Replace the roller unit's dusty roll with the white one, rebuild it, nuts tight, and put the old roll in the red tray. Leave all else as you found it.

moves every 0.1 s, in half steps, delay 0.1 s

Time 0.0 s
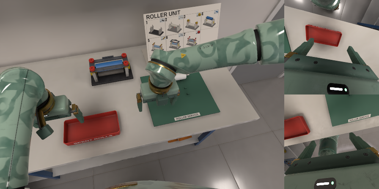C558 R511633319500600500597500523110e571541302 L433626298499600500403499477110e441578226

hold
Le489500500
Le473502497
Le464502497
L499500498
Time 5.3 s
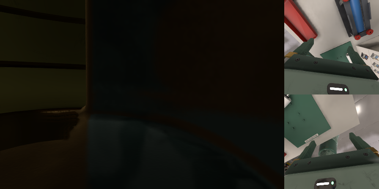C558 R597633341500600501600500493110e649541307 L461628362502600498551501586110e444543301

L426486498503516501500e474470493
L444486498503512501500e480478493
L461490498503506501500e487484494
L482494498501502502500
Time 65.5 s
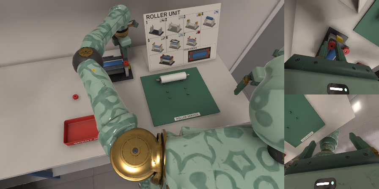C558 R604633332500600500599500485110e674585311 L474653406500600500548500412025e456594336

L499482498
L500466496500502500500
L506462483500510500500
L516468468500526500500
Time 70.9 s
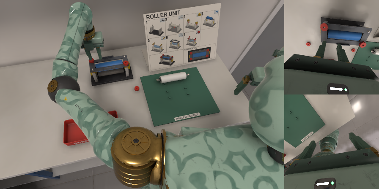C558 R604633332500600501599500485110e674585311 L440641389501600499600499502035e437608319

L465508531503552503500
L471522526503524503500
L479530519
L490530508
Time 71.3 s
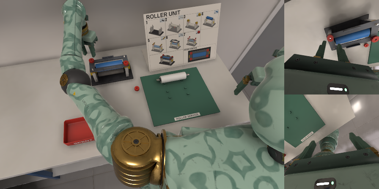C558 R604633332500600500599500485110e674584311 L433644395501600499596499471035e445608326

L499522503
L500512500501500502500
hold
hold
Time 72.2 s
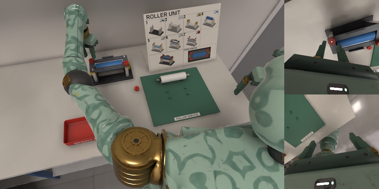C558 R604633332500600500599500485110e674584311 L432649396500600500596500471035e446610327

L502524499
L500520500
L499514498
L502508499
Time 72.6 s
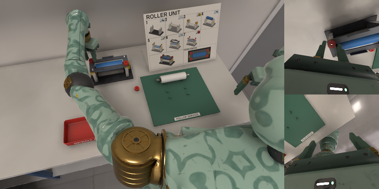C558 R604633332500600500599500485110e674585311 L432654396500600500596500471035e446612326

hold
L500498500
hold
L499498498500492500465
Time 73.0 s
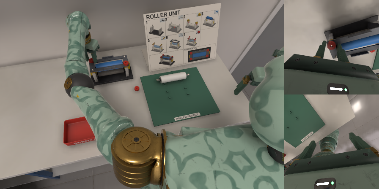C558 R604633332500600500599500485110e674585311 L432655396500600500596500471035e446613326

L499498498500452500500
L499498498500408500500
L500498500501388502500
L500498500501384502500
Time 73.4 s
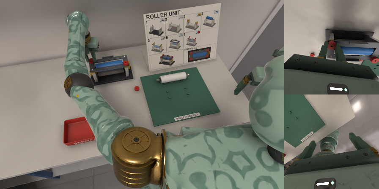C558 R604633332500600500599500485110e674585311 L432655396500600500598500518024e446613326

L499498498500384500500
L499498498501382502500
L499498498501384502500
L499498498500384500500
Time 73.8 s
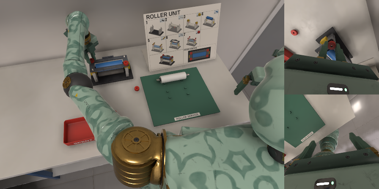C558 R604633332500600500599500485110e674585311 L432655396500600500549500587024e445612326

L499498498500384500500
L499498498500382500500
L499498498500384500500
L499498498499386503500
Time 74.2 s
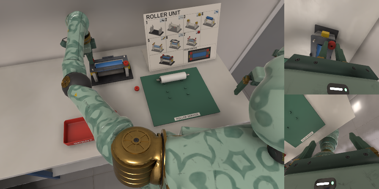C558 R604633332500600500599500485110e674585311 L432655396501600500465500594024e444611325

L499498498499384503500
L499498498500384500500
L499498498500382500500
L499498498500384500500
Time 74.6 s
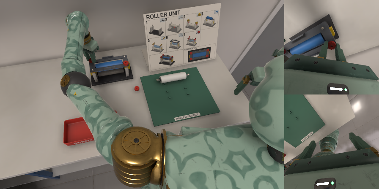C558 R604633332500600500599500485110e674585311 L432655396500600500406500533024e444610325

L499498498501386502500
L499498498501384502500
L499498498501384502500
L499498498501384502500
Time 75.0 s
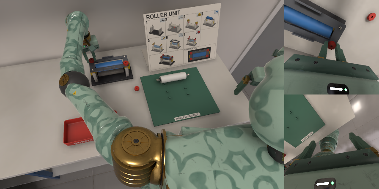C558 R604633332500600500599500485110e674585311 L432655396500600500414500449024e443609325

L499498498500382500500
L499498498498384501500
L499498498498386501500
L499498498501386502500
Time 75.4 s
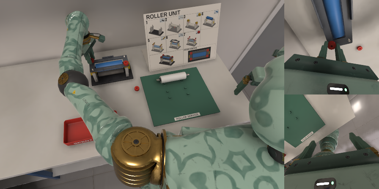C558 R604633332500600500599500485110e674585311 L432655396500600500484500401024e443608325

L499498498499384503500
L499498498499392503500
L499498498500430500500
hold
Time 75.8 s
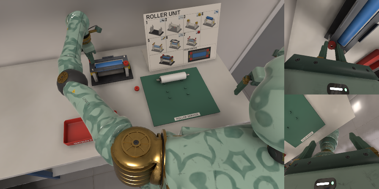C558 R604633332500600500599500485110e674585311 L432655396500600500560500420024e443607325

hold
hold
L499498498500548500511
L499498498500596500500
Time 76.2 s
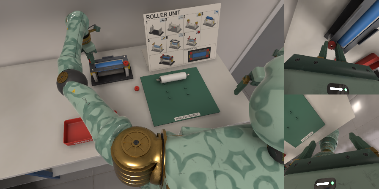C558 R604633332500600500599500485110e674585311 L432655396500600500561500420024e442607325

L502498499500614500500
L503500501500616500500
L502500499500616500500
L499500498499614498500
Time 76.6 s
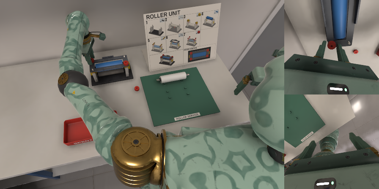C558 R604633332500600500599500485110e674585311 L432655396500600500480500402035e443608325

L500498500499614498500
L500498500500614500500
L499500498500612500500
L502500499500614500500
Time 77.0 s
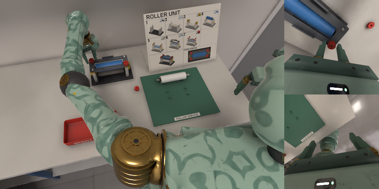C558 R604633332500600500599500485110e674585311 L432655396500600500413500451035e444609325

L502498499500614500500
L500498500500614500500
L500500500500614500500
L499500498500616500500
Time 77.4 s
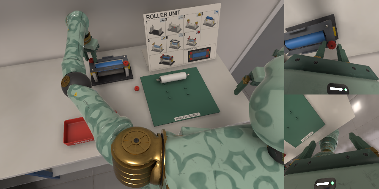C558 R604633332500600500599500485110e674585311 L432655396500600500406500535035e444611325

L499498498500614500500e500498500
L499498498500614500500
L499498498500612500500
L502500499500614500500
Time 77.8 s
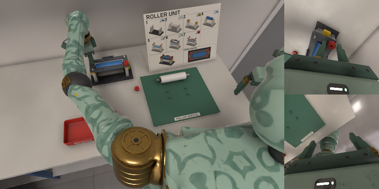C558 R604633332500600500599500485110e674584311 L432655396500600500465500594035e445611325

L500498500500614500500
L500498500500614500500
L500500500500614500500
L501500497500616500500
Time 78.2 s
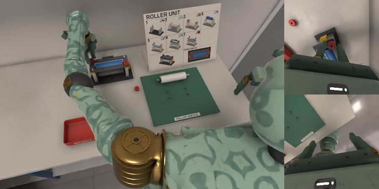C558 R604633332500600500599500485110e674584311 L432655396500600500548500587035e446612326

L499500498500614500500
L500498500500606500500
L500498500499566498500
L500498500500522500500
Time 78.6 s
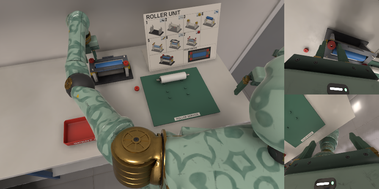C558 R604633332500600500599500485110e674584311 L432655396500600500596500527035e446613326

hold
hold
L501500497500452500465
L501500497500404500500
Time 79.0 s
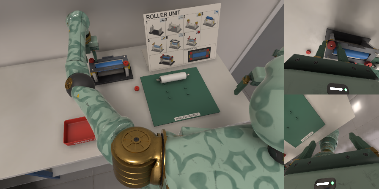C558 R604633332500600500599500485110e674584311 L432655396500600500596501527035e447613326

L499498498500386500500
L500498500500386500500
L500498500500384500500
L500498500501386502500
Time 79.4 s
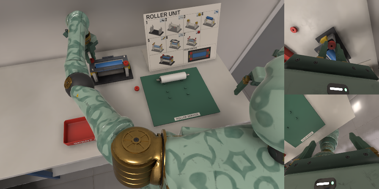C558 R604633332500600500599500485110e674584311 L432655396500600499544500590025e446612326

L500498500501386502500
L500498500501388502500
L499498498500386500500e492490497
L499498498500384500500
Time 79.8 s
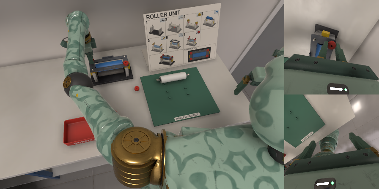C558 R604633332500600500599500485110e674584311 L432655396500600500461500592025e445612326

L499498498500384500500
L499498498501384502500
L499498498501386502500
L499498498500386500500
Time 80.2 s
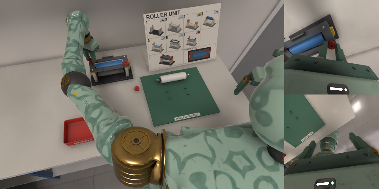C558 R604633332500600500599500485110e674584311 L432655396500600500404500529025e444610325

L502498499500386500500
L502498499500384500500
L499498498500386500500
L499498498501386502500
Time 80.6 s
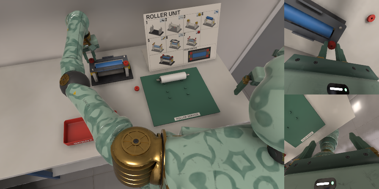C558 R604633332500600500599500485110e674584311 L432655396500600500416500446025e444609325

L499498498501388502500
L499498498500386500500
L500498500500386500500
L500498500500386500500
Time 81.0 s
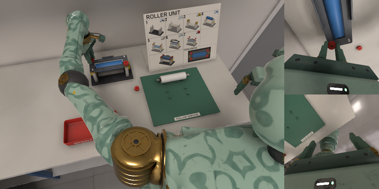C558 R604633332500600500599500485110e674584311 L432654396500600500485500401024e443608325

L499498498501386502500
L499498498501394502500
L499498498500434500500
L499498498500476500500
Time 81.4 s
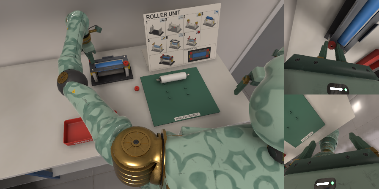C558 R604633332500600500599500485110e674584311 L432654396500600500560500420024e443607325

hold
hold
hold
L499498498500548500511
L500498500500596500500
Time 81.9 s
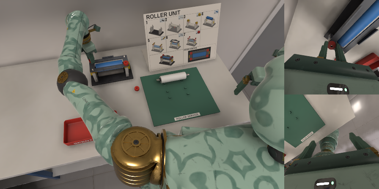C558 R604633332500600500599500485110e674584311 L432654396500600500560500420026e443607325

L502498499500612500500
L502500499500614500500
L500500500500616500500
L500500500500614500500e500500500
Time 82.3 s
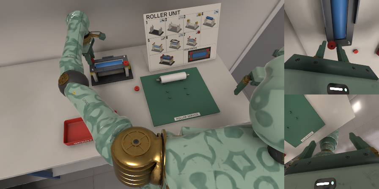C558 R604633332500600500599500485110e674584311 L432654396500600500479500402035e443608325

L499498498500614500500
L499498498499614498500
L502498499499614498500
L502500499500616500500
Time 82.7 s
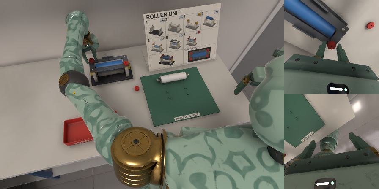C558 R604633332500600500599500485110e674584311 L432654396500600500412500452035e443608325

L500500500500614500500
L500500500500612500500
L501498497500614500500
L499498498500614500500
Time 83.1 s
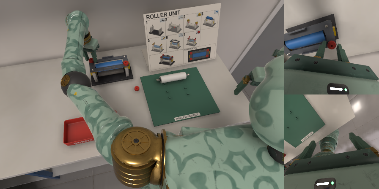C558 R604633332500600500599500485110e674584311 L432654396500600500406500535035e444610325

L500498500500614500500
L500500500500612500500
L499500498500614500500
L501498497500614500500
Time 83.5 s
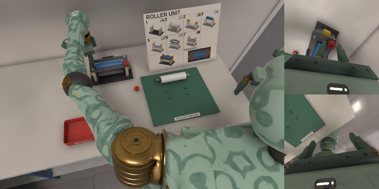C558 R604633332500600500599500485110e674584311 L432654396500600500465500594035e445611326

L502498499500614500500
L500500500500614500500
L500500500500616500500
L499498498500616500500
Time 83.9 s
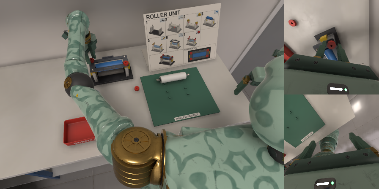C558 R604633332500600500599500485110e674584311 L432654396500600500549500587035e446612326

L499498498500614500500
L500498500499606498500
L500500500499568498500
hold
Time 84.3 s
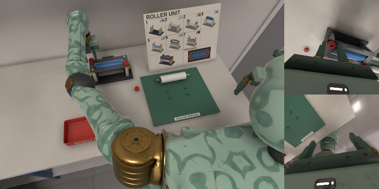C558 R604633332500600500599500485110e674584311 L432654396500600499597500526035e447613327

hold
hold
L500498500501452502465
L500498500501404502500
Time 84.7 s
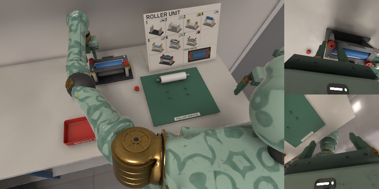C558 R604633332500600500599500485110e674584311 L432654396500600499596500527034e447613327

L502498499502388499500
L502498499502386499500
L502498499500386500500e492490497
L502498499500386500500
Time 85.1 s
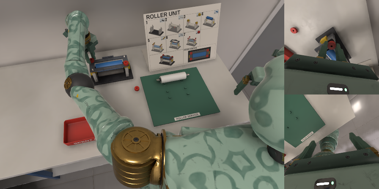C558 R604633332500600500599500485110e674584311 L432654396500600500545500589026e446613326

L502498499500386500500
L502498499500386500500
L502498499501386502500
L502498499501384502500
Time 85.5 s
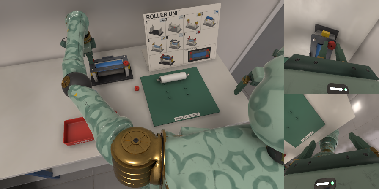C558 R604633332500600500599500485110e674585311 L432654396500600500462500592026e445611326

L502498499500384500500
L502498499500388500500
L502498499500388500500
L502498499500386500500
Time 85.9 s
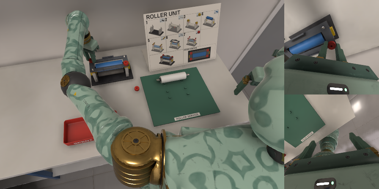C558 R604633332500600500599500485110e674585311 L432654396500600500405500530026e444610325

L502498499501386502500
L502498499501386502500
L500498500501386502500
L500498500501386502500
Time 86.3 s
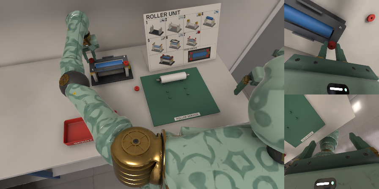C558 R604633332500600500599500485110e674585311 L432654396500600500415500448026e443609325

L500498500501386502500
L500498500500386500500
L500498500500386500500
L500498500501386502500
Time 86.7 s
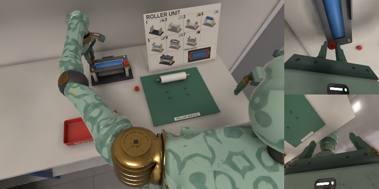C558 R604633332500600500599500485110e674585311 L432654396500600500484500401026e443608325

L500498500501386502500
L500498500500396500500
L500498500500434500500
L500498500500476500500
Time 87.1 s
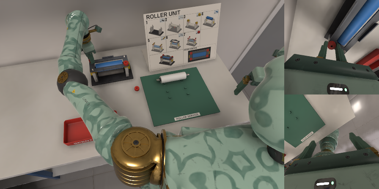C558 R604633332500600500599500485110e674585311 L432654396500600500559500419026e443607325

hold
hold
L502498499500548500510
L502498499500596500509
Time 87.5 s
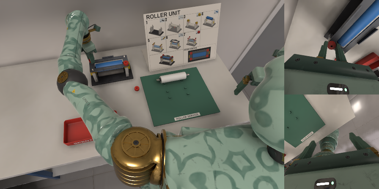C558 R604633332500600500599500485110e674585311 L432654396500600500560500420028e443607325

L501498497500614500500
L499498498500614500500
L499500498500616500500
L499500498499614498500
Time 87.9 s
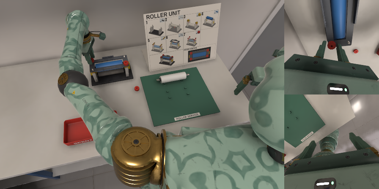C558 R604633332500600500599500485110e674585311 L432654396500600500479500402035e443608325

L499498498499616498500
L500498500500616500500e500498500
L502500499500614500500
L499500498500614500500
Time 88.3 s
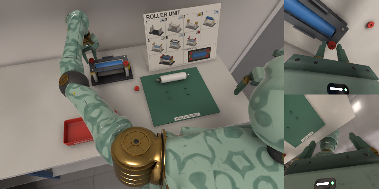C558 R604633332500600500599500485110e674585311 L432654396500600500412500453035e443609325

L499500498500614500500
L500498500500614500500
L502498499500614500500
L502498499500614500500
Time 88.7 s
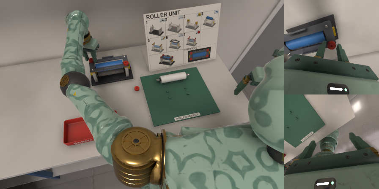C558 R604633332500600500599500485110e674585311 L432654396500600500407500536035e444610325

L500500500500614500500
L499500498500616500500
L499498498500614500500
L500498500500614500500
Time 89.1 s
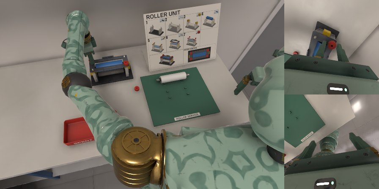C558 R604633332500600500599500485110e674585311 L432654396500600500467500594035e445611325

L500500500500614500500
L502500499500616500500
L502498499500616500500
L499498498500616500500
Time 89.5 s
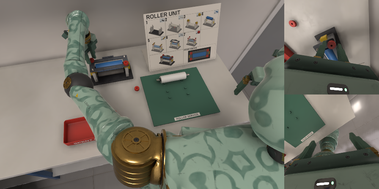C558 R604633332500600500599500485110e674585311 L433654396500600500551500586035e445612326

L499500498500614500500
L500500500499606498500
L500498500500566500500
hold
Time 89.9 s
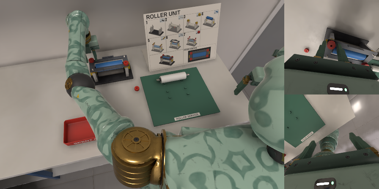C558 R604633332500600500599500485110e674585311 L432654396500600499597500524035e446613326

L499498498500502500500
hold
hold
L500500500500452500465
